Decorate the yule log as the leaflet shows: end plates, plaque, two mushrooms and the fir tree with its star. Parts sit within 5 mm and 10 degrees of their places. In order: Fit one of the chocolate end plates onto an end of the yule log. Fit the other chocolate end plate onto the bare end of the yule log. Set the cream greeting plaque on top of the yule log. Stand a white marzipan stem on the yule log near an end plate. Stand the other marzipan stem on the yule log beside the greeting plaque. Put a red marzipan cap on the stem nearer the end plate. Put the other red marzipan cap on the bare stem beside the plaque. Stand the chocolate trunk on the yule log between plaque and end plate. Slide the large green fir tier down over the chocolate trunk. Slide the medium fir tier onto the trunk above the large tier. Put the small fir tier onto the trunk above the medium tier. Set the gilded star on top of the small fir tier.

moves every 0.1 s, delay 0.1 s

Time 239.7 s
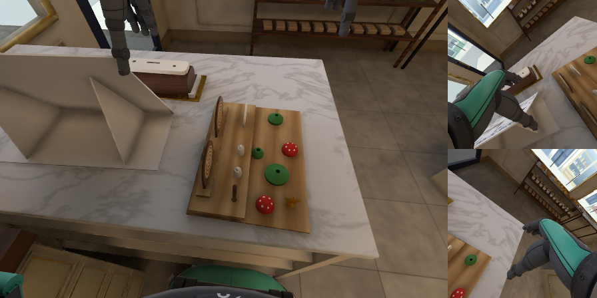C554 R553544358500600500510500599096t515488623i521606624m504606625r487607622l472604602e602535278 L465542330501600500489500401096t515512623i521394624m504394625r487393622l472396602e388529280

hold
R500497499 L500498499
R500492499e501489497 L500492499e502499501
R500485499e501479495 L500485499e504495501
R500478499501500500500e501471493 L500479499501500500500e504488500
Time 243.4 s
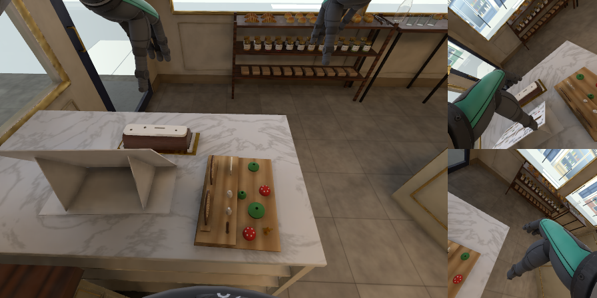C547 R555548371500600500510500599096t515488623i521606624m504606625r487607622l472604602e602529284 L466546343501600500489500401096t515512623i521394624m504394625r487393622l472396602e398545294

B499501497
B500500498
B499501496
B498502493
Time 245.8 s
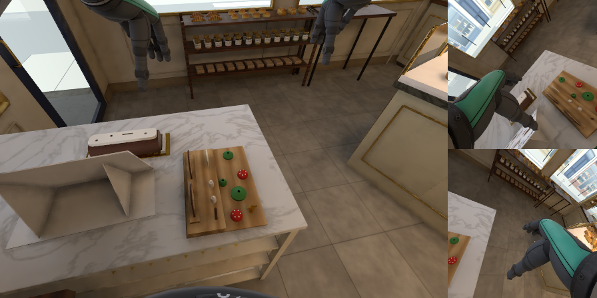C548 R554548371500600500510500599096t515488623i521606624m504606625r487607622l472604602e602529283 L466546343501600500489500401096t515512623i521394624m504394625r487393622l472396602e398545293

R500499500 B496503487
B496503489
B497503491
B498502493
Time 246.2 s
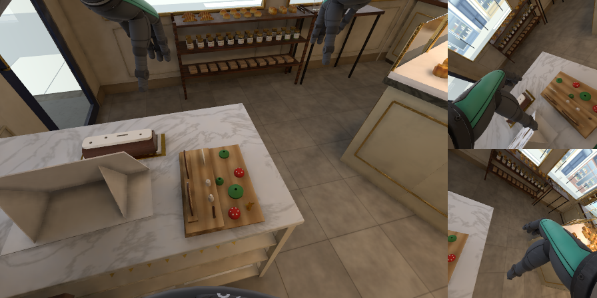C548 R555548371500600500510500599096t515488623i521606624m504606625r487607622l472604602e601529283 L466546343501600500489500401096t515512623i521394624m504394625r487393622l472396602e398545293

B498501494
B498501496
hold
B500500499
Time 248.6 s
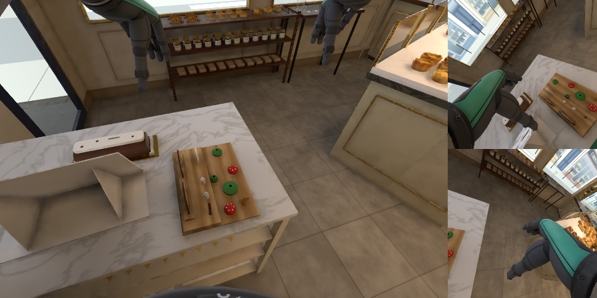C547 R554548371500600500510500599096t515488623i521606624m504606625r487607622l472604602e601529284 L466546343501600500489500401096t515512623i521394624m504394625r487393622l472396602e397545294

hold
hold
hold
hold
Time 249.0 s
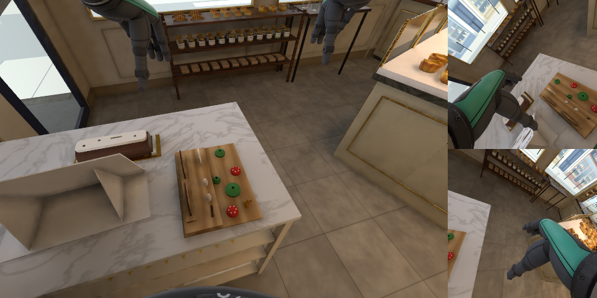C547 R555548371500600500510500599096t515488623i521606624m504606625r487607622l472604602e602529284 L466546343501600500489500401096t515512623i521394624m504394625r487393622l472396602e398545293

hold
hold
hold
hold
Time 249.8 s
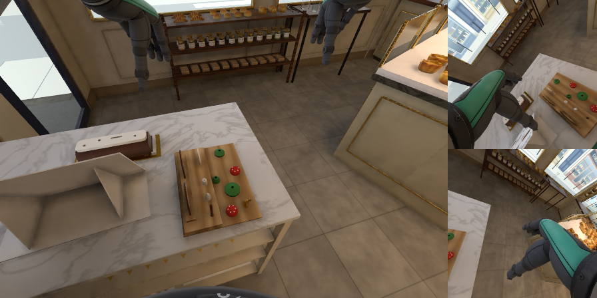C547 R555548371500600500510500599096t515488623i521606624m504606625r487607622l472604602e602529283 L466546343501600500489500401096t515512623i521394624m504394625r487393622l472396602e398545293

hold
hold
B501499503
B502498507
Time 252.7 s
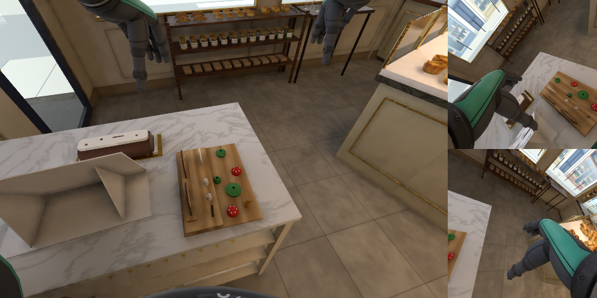C548 R555548371500600500510500599096t515488623i521606624m504606625r487607622l472604602e602529283 L466546343501600500489500401096t515512623i521394624m504394625r487393622l472396602e389512278

Li496500500m501554477r500547490l503533506
Li495500500m502553460r502563461l507560489
Lm502533455r502546449l507558460
Lm501511470r502520460l503532456
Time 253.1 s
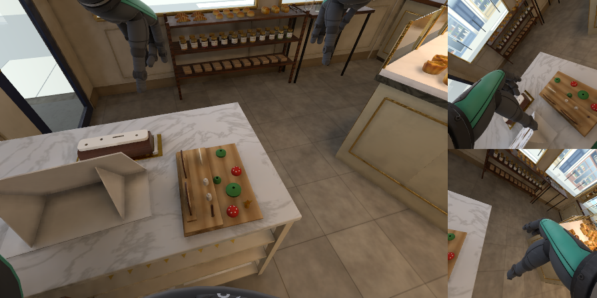C548 R555548371500600500510500599096t515488623i521606624m504606625r487607622l472604602e602529283 L466546343501600500489500401074t515512623i516395624m505451596r489452599l477443602e389512278

Ll501506471
Ll500500490
Lr500500498l501500498
Lr500499495l501500496
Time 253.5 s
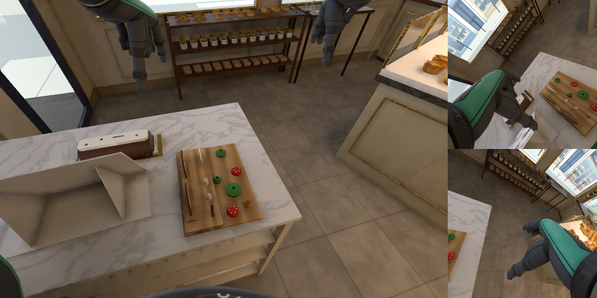C548 R555548371500600500510500599096t515488623i521606624m504606625r487607622l472604602e602529283 L466546343501600500489500401072t515512623i515395624m506456575r490460571l478462563e389512279

Lr500499496l500499497
L500497500t500497501i500509502r500500497l500499497
L500488502500503498500t500491502i500514502l500500499
L499482507500508496500t500489501i500516501
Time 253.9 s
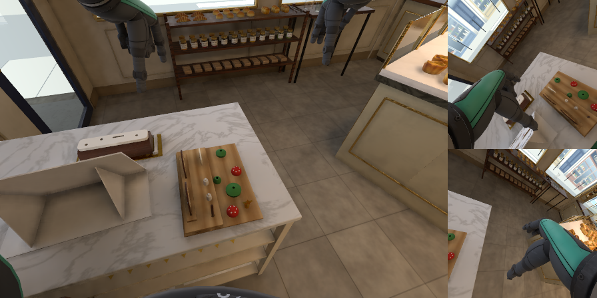C548 R555548371500600500510500599096t515488623i521606624m504606625r487607622l472604602e602529283 L466545343501600500488500401068t515511623i515399625m506456575r490460567l479461560e389512278

L497492522500513495500t500488501i500512500
L495511535499516494500t500490500i500511500e499508503
L495532536498518493500t500490500i500512500
L496544530498519492500t500490500i500512500
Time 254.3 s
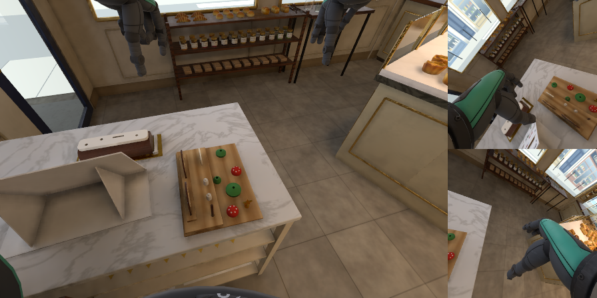C547 R555548371500600500510500599096t515488623i521606624m504606625r487607622l472604602e602529283 L465545353508600498470500404046t515497625i515416626m506456575r490460566l479461560e388515280

L497552521498519493500t500490500i500512500
L497554515498519493500t500491500i500512500
L498555511497519493500t500491500i500512500
L498556509497519493500t500491500i500506500
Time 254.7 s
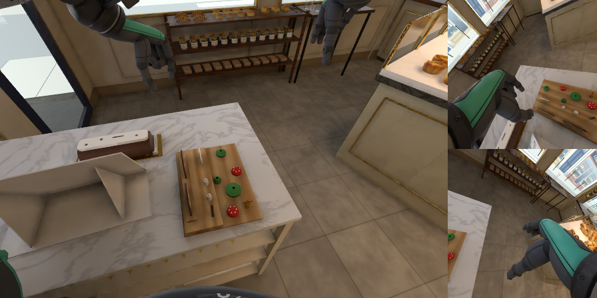C548 R555548371500600500510500599096t515488623i521606624m504606625r487607622l472604602e602529283 L464565361516598491446501416027t515485625i515431626m506456575r490460566l479461560e388525282

L499556508496518493500t500490500i500504500e508519513
L498556507496518494500t500488500
L499555506496519495500t500495498i501507498m500500499r500500499
L499556504496519495500t501483495i503519494m500500497r500500497l500500498
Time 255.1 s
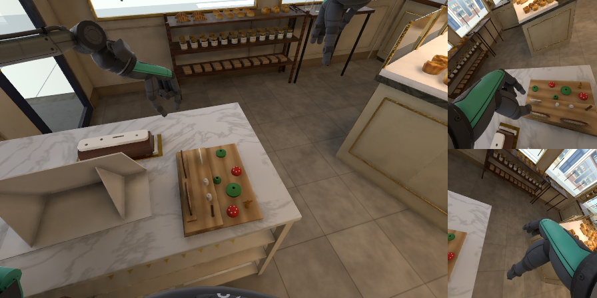C548 R555548371500600500510500599096t515488623i521606624m504606625r487607622l472604602e602529283 L464587364521596481427503432012t515473625i516437626m506456575r490460566l479461560e392534288

L500556503495519495500t500499500i500501500m501500500r500499500l501500500
L500555503494519496500t501489498i501506498m500500499r500500499l500500499
L500551503495518497500t499506502i498489503m500500502r500500501l500500501e537529524
L500546503495516497500t499503501e541527522
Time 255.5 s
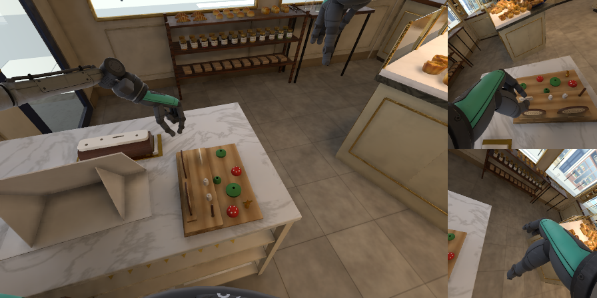C548 R555548371500600500510500599096t515488623i521606624m504606625r487607622l472604602e602529283 L464610365521592468412504453000t516464623i517446623m506456573r490460565l479461559e404547298

L500539503496513498500m500500501r500500501
L500531502497511499500
L499517502
L499506501500502500500
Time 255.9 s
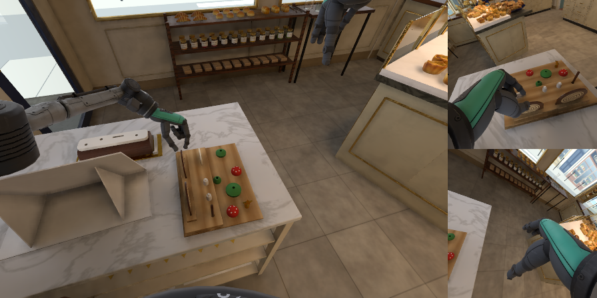C548 R555548371500600500510500599096t515488623i521606624m504606625r487607622l472604602e602529283 L464625365517590460405505469007t515469624i516438625m506456574r490460566l478461560e419555304

hold
hold
hold
hold
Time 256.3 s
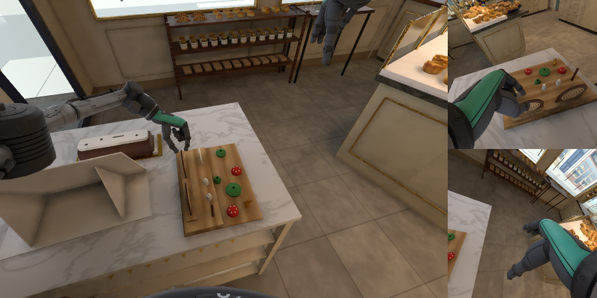C548 R555548371500600500510500599096t515488623i521606624m504606625r487607622l472604602e602529283 L464625365517590460405505470007t515469624i516438625m506456574r490460566l478461560e420555304

hold
hold
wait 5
L499503498501500499500
L498507496
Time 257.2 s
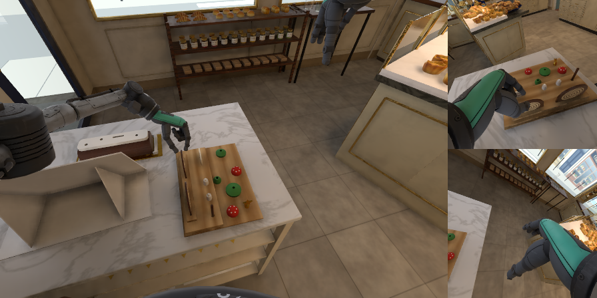C548 R555548371500600500510500599096t515488623i521606624m504606625r487607622l472604602e602529283 L464625365517590460405505469007t515469624i516438625m506456574r490460566l478461560e419555304

L498512497501500499500
L500513499
L501514500
L500512500
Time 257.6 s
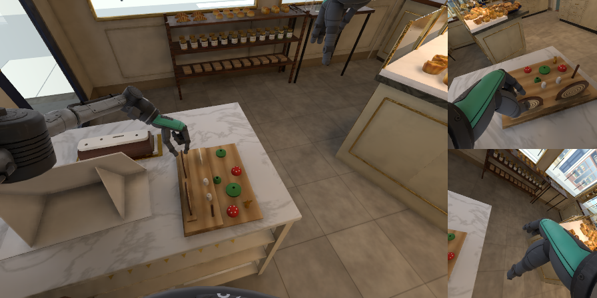C548 R555548371500600500510500599096t515488623i521606624m504606625r487607622l472604602e602529283 L464630365518590461405506469007t515469624i516438625m506456574r490460566l478461560e421558303

L500507500
hold
hold
Lt500497500i500502500
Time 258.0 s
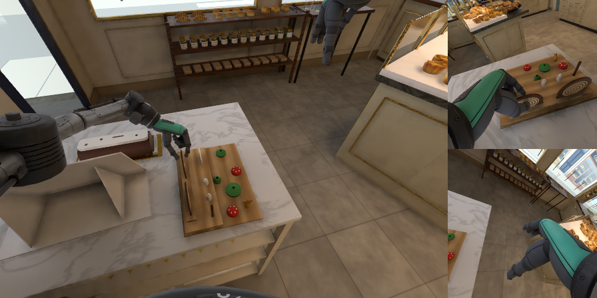C548 R555548371500600500510500599096t515488623i521606624m504606625r487607622l472604602e602529283 L463633365518590461405506470007t515469624i516438625m506456574r490460566l478461560e422560303

Lt500495500i500505500
Lt500495500
Lt500495500i500505500
Lt500496500i500505500
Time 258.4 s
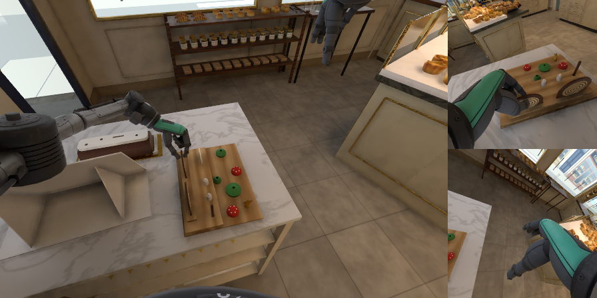C548 R555548371500600500510500599096t515488623i521606624m504606625r487607622l472604602e602529283 L463633365518590461405506469000t515464624i516443626m506456574r490460566l478461560e422560303

Lt500496500i500505500
Lt500496500i501506500
Lt501497499i501504499
Lt501492497i502508496m500500498r500500498l501500498
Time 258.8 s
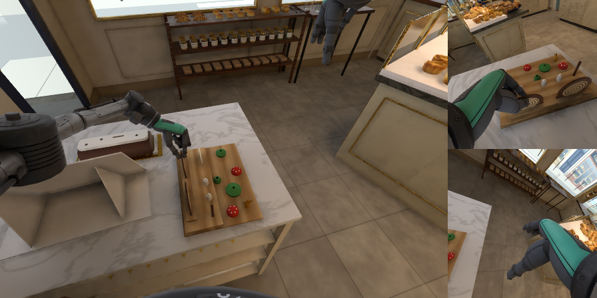C548 R555548371500600500510500599096t515488623i521606624m504606625r487607622l472604602e602529283 L463633365518590461405506469000t515463625i516446626m506456574r490460566l478461560e422559303

Lt502487495i502512495m500500497r500500497
L500498499m500500497l501499497
L500489499t501486495i502513495m500500497r500500497
L500478500500498500500m500500497r500500497l501500497
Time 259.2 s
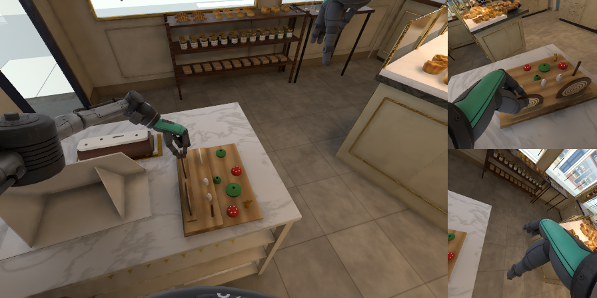C548 R555548371500600500510500599096t515488623i521606624m504606625r487607622l472604602e602529283 L463631364518590461405506469000t515461624i517447626m506456571r490460563l479460557e421559303

L499470500500493500500m500500497l500500498e470480493
L498467499500488500500m500500497r500500497l500500498e463477489
L495468498500484500500t502487496m500500497l500500498e460477483
L494470499500482500500
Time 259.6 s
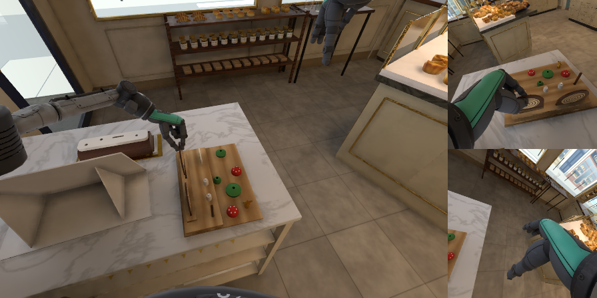C548 R555548371500600500510500599096t515488623i521606624m504606625r487607622l472604602e602529283 L463619365523590464410506456000t515461624i517446626m506456567r490460560l479460554e407551299

L491471500501480500500m500500497r500499497l500499498
L489471500501480500500
L485472501500480500500
L483474501500481499500m500499498r500499499l500499499
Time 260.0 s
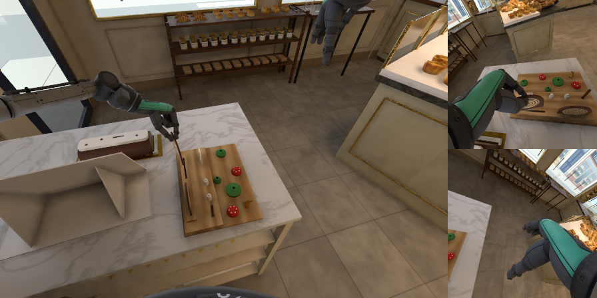C548 R555548371500600500510500599096t515488623i521606624m504606625r487607622l472604602e602529283 L459607365531591472425506434000t515461624i517446626m506456564r490459557l478459552e394543290

L480477501500481499500
L478479502500481500500
L475481503500481500500t503488496r499499499
L474483503500480501500e484486479
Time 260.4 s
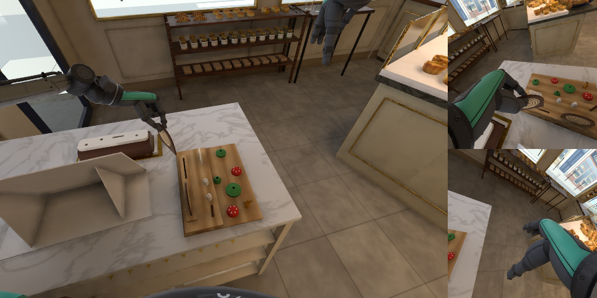C548 R555548371500600500510500599096t515488623i521606624m504606625r487607622l472604602e602529283 L450599367538591482446506416000t515461624i517446626m506455563r490458556l478458551e386539281

L473486503500480501500
L473487503500481501500
L472490503500481500500
L471491504500481500500
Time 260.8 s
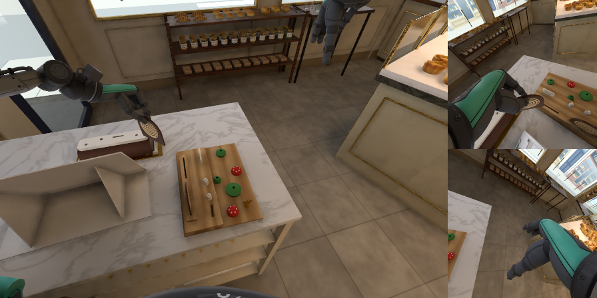C548 R555548371500600500510500599096t515488623i521606624m504606625r487607622l472604602e602529283 L439593368541591493470506405000t515461624i517446626m506455563r490458556l478458551e381535272

L471492504500481501500
L470493504500480501500
L471495503500480501500
L470496504500480501500
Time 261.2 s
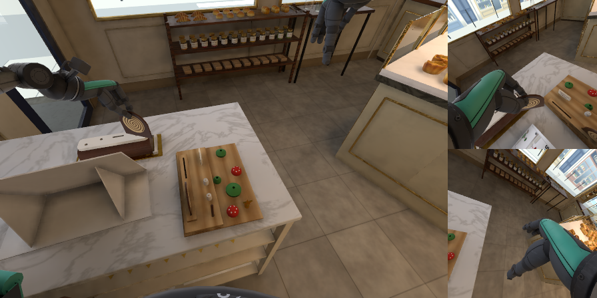C548 R555548371500600500510500599096t515488623i521606624m504606625r487607622l472604602e602529283 L427591370540591504497506400000t515461624i517446626m506455563r490458556l478458551e378535265

L471497504500481501500
L471497504500481500500
L471498504500481500500
L470499504500480501500
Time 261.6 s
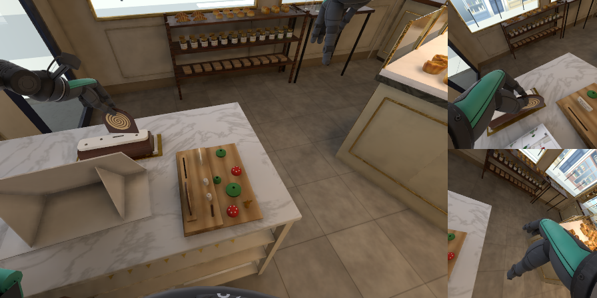C548 R555548371500600500510500599096t515488623i521606624m504606625r487607622l472604602e602529283 L415590372538592514524505403000t515461624i517446626m506455563r490458556l478458551e376535261

L470500504500480501500
L471500504500480501500
L471501504500480501500
L471502504499480501500
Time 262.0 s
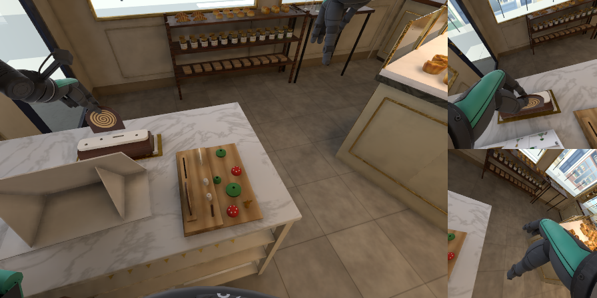C548 R555548371500600500510500599096t515488623i521606624m504606625r487607622l472604602e602529283 L402590374531592524549506413000t515461624i517446626m506455563r490458556l478458551e376535260

L470503504499481500500
L471503505500481500500
L471504504500480501500
L472506504500480501500
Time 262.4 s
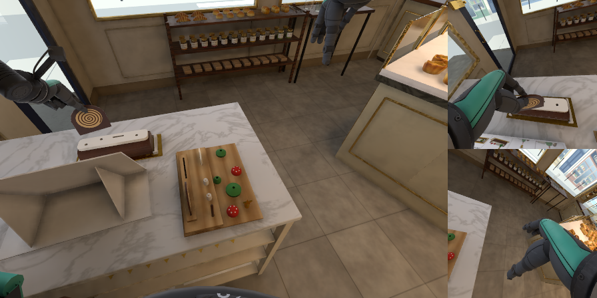C548 R555548371500600500510500599096t515488623i521606624m504606625r487607622l472604602e602529283 L390592376524592531571505430000t515461624i517446626m506455563r490458556l478458551e376535261

L472507504500480501500e503497511
L472508505500481501500e504497513
L473509505500481501500t504487496r500499500e505497515
L473514504499481501500
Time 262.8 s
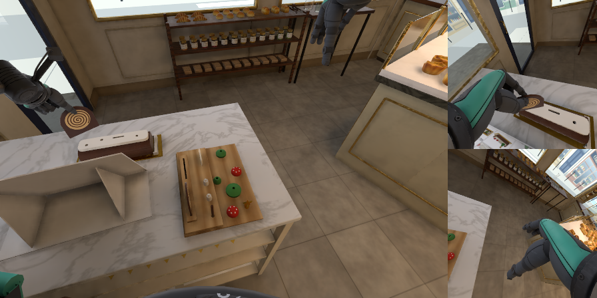C548 R554548371500600500510500599096t515488623i521606624m504606625r487607622l472604602e602529283 L378596378515592536587505451000t515461624i517446626m506455563r490458556l478458551e378535266

L475514504499480501500
L477516504499480500500
L478518503500480500500
L480520503500481501500
